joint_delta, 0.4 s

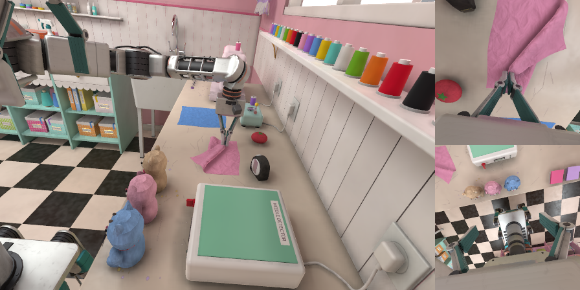R joints 140 11 -96 92 -84 113 -138, 419 -6 1176, 0 0 -100, 0 -100 0, 144. L joints 86 36 -71 55 116 -118 -34, 707 410 868, -1 0 -100, -100 1 1, 2. Torso joints 236. Camera 656 -328 1296, 3 85 -52, 100 3 9

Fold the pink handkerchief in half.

R499500500500500500500501 L498496502495487510493498
